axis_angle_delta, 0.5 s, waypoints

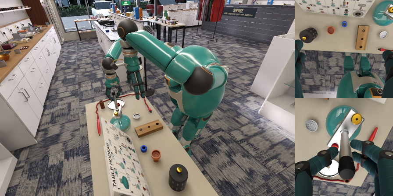R 523 -106 284, 1 0 -100, 96 28 1, 19, tips 0 -18 145, 12 18 147, -12 18 147. L 463 170 493, 0 0 -100, 0 -100 0, 126, tips 0 75 145, 12 -74 147, -12 -74 147. Base. Camera 614 698 818, -30 -76 -58, -92 40 -4

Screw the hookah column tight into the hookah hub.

right position: 0.0 0.0 0.0; rotation: -0.24 0.23 -0.94 0.1; gripper: 0.9; thumb: 0.0 0.5 -0.1; index: 0.0 -0.9 0.0; middle: 0.0 -0.5 -0.1
left position: 0.0 0.1 -0.1; rotation: 0.48 -0.87 -0.11 0.3
base: -0.1 0.0 0.0
